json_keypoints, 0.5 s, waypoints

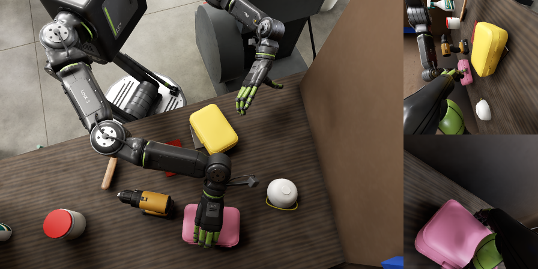R 616 -484 63, -9 -13 -99, 34 -94 10, 96, tips 16 -15 122, 21 112 120, 4 112 124, -12 111 119, -28 104 103. L 630 -76 145, 64 -39 -67, 56 83 4, 96, tips 15 36 106, 21 -129 107, 4 -130 108, -12 -131 104, -31 -124 85. Camera 618 -549 937, -15 34 -93, 92 39 0
{"right": {"points": [627.7, -468.4, 180.9, 596.9, -430.1, 57.1, 636.0, -538.8, 68.1], "thumb": [16.4, -14.6, 121.6], "index": [21.1, 112.1, 120.2], "middle": [3.9, 111.6, 123.7], "ring": [-12.5, 111.0, 119.0], "little": [-28.3, 103.7, 102.7]}, "left": {"points": [553.5, -28.9, 224.9, 662.1, -27.5, 147.6, 597.6, -123.9, 142.4], "thumb": [15.3, 36.0, 106.4], "index": [20.7, -129.4, 106.6], "middle": [4.0, -130.4, 108.0], "ring": [-12.2, -130.6, 104.1], "little": [-30.6, -124.0, 84.7]}}

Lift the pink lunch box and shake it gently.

{"right": {"points": [627.9, -467.9, 199.6, 597.1, -429.6, 75.7, 636.3, -538.2, 86.7], "thumb": [11.4, 6.4, 124.6], "index": [20.9, 99.6, 124.2], "middle": [3.9, 97.5, 126.2], "ring": [-11.5, 104.0, 121.0], "little": [-28.3, 104.1, 102.4]}, "left": {"points": [553.5, -28.7, 224.7, 662.0, -27.3, 147.4, 597.6, -123.7, 142.3], "thumb": [15.2, 36.2, 106.3], "index": [20.6, -129.5, 106.5], "middle": [4.1, -130.3, 107.9], "ring": [-12.2, -130.6, 104.0], "little": [-31.0, -125.6, 83.5]}}
